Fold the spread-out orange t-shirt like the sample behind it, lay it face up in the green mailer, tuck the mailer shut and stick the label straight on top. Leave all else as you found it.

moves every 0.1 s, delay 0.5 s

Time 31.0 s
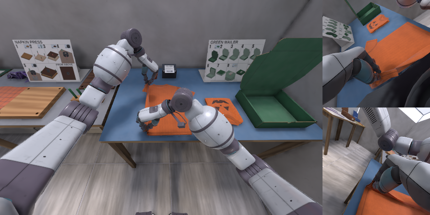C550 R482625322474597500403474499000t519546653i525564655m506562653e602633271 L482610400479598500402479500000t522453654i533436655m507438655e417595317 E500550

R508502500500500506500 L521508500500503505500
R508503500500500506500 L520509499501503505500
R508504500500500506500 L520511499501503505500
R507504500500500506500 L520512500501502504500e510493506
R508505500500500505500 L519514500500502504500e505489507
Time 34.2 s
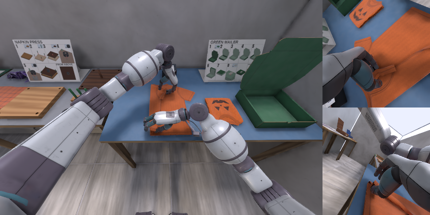C550 R490629322446584500416446499041t522528652i530590654m506588654e611638249 L507628400457590506411456512042t522474653i530411654m506411654e432585325 E500550

R498499501t500499500
Rt500500501
R500499500t500501500 L500500500
Rt500503500
R499500500
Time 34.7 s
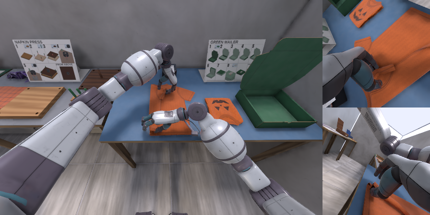C550 R488628322446584499416446499045t521523653i530590654m506589654e610639251 L506627400457590506411456512043t522474653i530411655m506410654e431584325 E500550

Rt500502500
hold
Rt500501500
hold
R500500500500500499500
R499500500500500498500 L499501500500500499500
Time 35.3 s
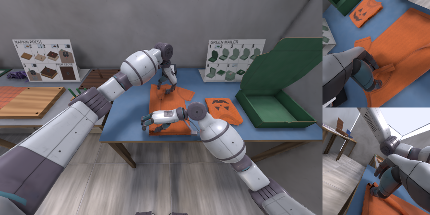C550 R488627322446584499416446499043t521525654i530590654m506589654e609639251 L506627400457590506411456512043t522474653i530411655m506411654e431584325 E500550

R497500500500500496500 L497502499500500497500
R496500500500500493500 L496503498499499494500
R495500500500500490500 L496504497499499492500
R494500500500500487500 L496504497499499491500
R494501499500500485500 L496504497499498489500
R495501500500500483500 L497505497498498487500
R497501500500499483500 L498506498498498487500
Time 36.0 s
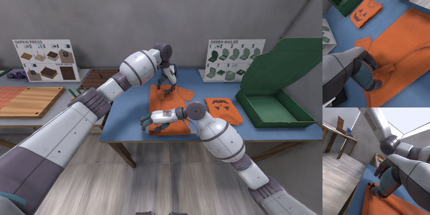C550 R487628322451587499413451500043t522526654i530590654m506589654e609638254 L505627399460592505409460512043t522474653i530411655m506410654e429586324 E500550

R499501500500499483500 L500505499499499487500
R502502500500500484500 L503505500499499487500
R506503500500500485500 L506504501499499488500
R510502500500500489500 L510503501499499490500
R513501500500500492500 L514501500499499493500
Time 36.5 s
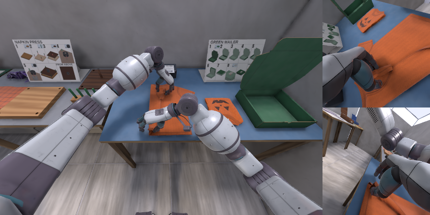C550 R486629322477597499403477499043t522526654i530590654m506589654e607632268 L505630398480598502402480510043t522474653i530411655m506410654e423593319 E500550

R517500500500500495500 L519500499
R521500500e512496494 L523500499500500498500
R523500500500500499500 L524501499500500498500
R523501500500500499500 L523500499
R522501501 L523500498
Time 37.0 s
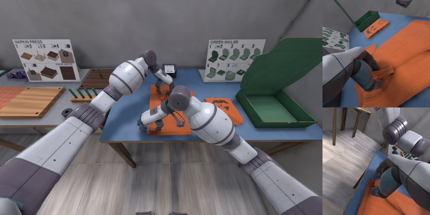C550 R491630322498600500400498500043t522526654i530590654m506589654e606627278 L510632398497600500400497509043t522474653i530411655m506410654e422599316 E500550

R522501501500500499500 L522500499
R521501500 L522500499
R520500500 L519499499
R516499500 L516497499e508496503
R513496500 L512495499
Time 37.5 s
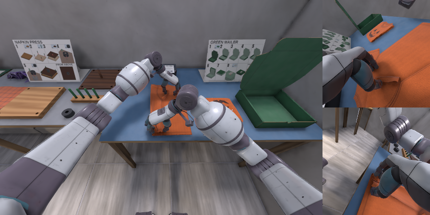C550 R501630322499600500400499500043t522526654i530590654m506589654e613625274 L521632397499600500400499509043t522474653i530411655m506410654e429599317 E500550

R510492500 L509491500t500499501
R509488501 L507490499
R507486501 L506487499
R505486500 L505486499
R503488500 L503487500
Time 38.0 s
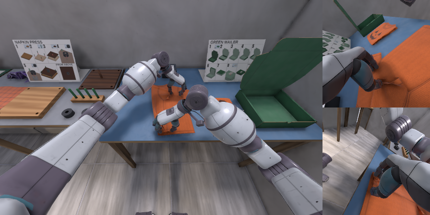C550 R510630322500600500400500499043t522526654i530590654m506589654e621622270 L530631397499600500400499509043t522474653i530411655m506410654e435598319 E500550

R502489500 L502490500
R501492500 L501493500
R500495500 L500495500
hold
hold
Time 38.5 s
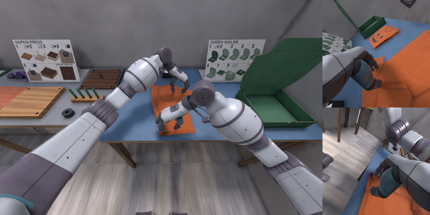C550 R513624322500600500400500500043t522526654i530590654m506589654e623619272 L532625397499600500400499509042t522473654i530411655m506410654e437596321 E500550

R500500500
hold
hold
R502499501 L498500499500499500500
R505498502 L496499499500498500500
R511496505 L491497499500496500500
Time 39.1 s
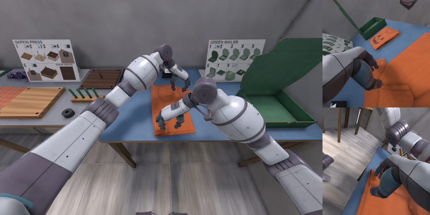C550 R513622322500600500400500500043t522526654i530590654m506589654e623618273 L533623397499600500400499509042t522473654i530411655m506410654e437595321 E500550

R516494507500501500500 L488494498500494500500
R521492510 L482493497500491500500
R525491513500502500500 L479491496500489500500
R529490518499502500500 L476491495500486500500
R531490521499502500500 L475492494500485500500
R530492523500502500500 L476495494500484500500
R529494524500503499500 L478497494500484500500
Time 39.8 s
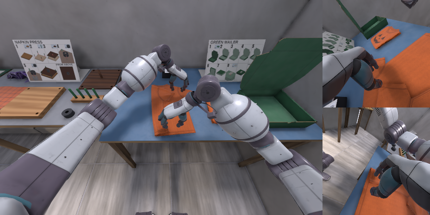C550 R518620324500600500400500500043t522526654i530590654m506589654e627615272 L529621396499600500400499502042t522473654i530411655m506410654e431597319 E500550

R526497526 L481499493500484500500
R523499528500502499500 L482500493500484500500
R520501531500502500500 L483502491500484500500
R518500534501502500500 L485502490500484500500e479507486
R516500538501502500500 L486502489500484500500
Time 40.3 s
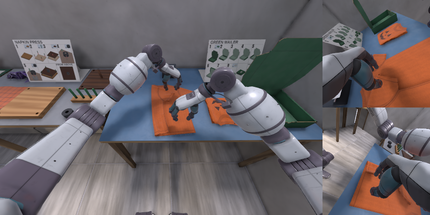C550 R534615335500600499400500504043t522526654i530590654m506589654e634609270 L516617393500600500403500474042t522473654i530411655m506410654e418601313 E500550

R514500540501503499500 L487502489500485500500
R512501541500503499500 L489504488500485500500
R511500542 L490504489500484500500
R510500541500502500500 L491503489500484500500
R510501539501502500500 L491503489500484500500
